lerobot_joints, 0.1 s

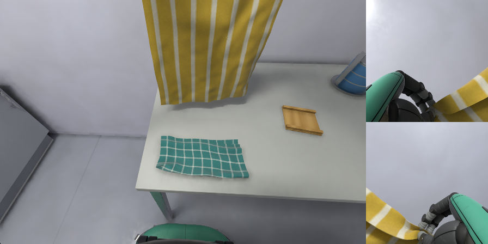R joints 108 50 -60 106 56 -77 45, 573 -169 509, 55 6 -83, 82 9 56, 0, tips 17 41 123, 23 56 125, 6 56 124, -10 43 56, -22 42 51. L joints 108 40 -61 103 50 -82 51, 576 109 509, 56 -5 -83, -83 8 -56, 0, tips 17 -42 122, 23 -56 125, 6 -54 124, -10 -43 56, -22 -42 51. Torso joints 263. Base. Head 3 46. Camera 125 4 489, 62 4 -79, 5 -100 -1
{"right_j1.pos": 107.7, "right_j2.pos": 50.4, "right_j3.pos": -60.0, "right_j4.pos": 105.6, "right_j5.pos": 55.7, "right_j6.pos": -76.5, "right_j7.pos": 45.3, "right_grip.pos": 0, "right_thumb_x.pos": 17.4, "right_thumb_y.pos": 40.9, "right_thumb_z.pos": 122.6, "right_index_x.pos": 22.9, "right_index_y.pos": 56.1, "right_index_z.pos": 124.7, "right_middle_x.pos": 6.2, "right_middle_y.pos": 56.3, "right_middle_z.pos": 124.0, "right_ring_x.pos": -9.9, "right_ring_y.pos": 42.9, "right_ring_z.pos": 55.8, "right_little_x.pos": -21.7, "right_little_y.pos": 41.5, "right_little_z.pos": 50.7, "left_j1.pos": 108.2, "left_j2.pos": 40.3, "left_j3.pos": -61.0, "left_j4.pos": 103.4, "left_j5.pos": 49.6, "left_j6.pos": -81.5, "left_j7.pos": 50.7, "left_grip.pos": 0, "left_thumb_x.pos": 16.6, "left_thumb_y.pos": -42.3, "left_thumb_z.pos": 122.1, "left_index_x.pos": 23.2, "left_index_y.pos": -56.4, "left_index_z.pos": 125.0, "left_middle_x.pos": 6.0, "left_middle_y.pos": -53.9, "left_middle_z.pos": 124.1, "left_ring_x.pos": -9.9, "left_ring_y.pos": -42.6, "left_ring_z.pos": 55.8, "left_little_x.pos": -21.6, "left_little_y.pos": -41.8, "left_little_z.pos": 50.8, "t1.pos": 262.8, "forward.pos": 0.0, "left.pos": 0.0, "turn_left.pos": 0.0, "pan.pos": 3.0, "tilt.pos": 45.9}

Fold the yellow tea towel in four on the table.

{"right_j1.pos": 108.5, "right_j2.pos": 50.0, "right_j3.pos": -59.6, "right_j4.pos": 105.0, "right_j5.pos": 55.7, "right_j6.pos": -76.6, "right_j7.pos": 45.0, "right_grip.pos": 0, "right_thumb_x.pos": 17.0, "right_thumb_y.pos": 53.4, "right_thumb_z.pos": 117.7, "right_index_x.pos": 22.2, "right_index_y.pos": 48.6, "right_index_z.pos": 121.7, "right_middle_x.pos": 6.0, "right_middle_y.pos": 51.0, "right_middle_z.pos": 121.0, "right_ring_x.pos": -10.0, "right_ring_y.pos": 43.1, "right_ring_z.pos": 55.4, "right_little_x.pos": -21.3, "right_little_y.pos": 41.5, "right_little_z.pos": 50.8, "left_j1.pos": 109.4, "left_j2.pos": 39.9, "left_j3.pos": -60.9, "left_j4.pos": 102.6, "left_j5.pos": 49.8, "left_j6.pos": -81.4, "left_j7.pos": 50.4, "left_grip.pos": 0, "left_thumb_x.pos": 17.3, "left_thumb_y.pos": -53.9, "left_thumb_z.pos": 117.2, "left_index_x.pos": 21.6, "left_index_y.pos": -48.3, "left_index_z.pos": 121.9, "left_middle_x.pos": 5.7, "left_middle_y.pos": -47.7, "left_middle_z.pos": 121.0, "left_ring_x.pos": -10.1, "left_ring_y.pos": -42.7, "left_ring_z.pos": 55.6, "left_little_x.pos": -21.1, "left_little_y.pos": -41.3, "left_little_z.pos": 51.2, "t1.pos": 262.1, "forward.pos": 0.0, "left.pos": 0.1, "turn_left.pos": 0.0, "pan.pos": 3.1, "tilt.pos": 45.9}
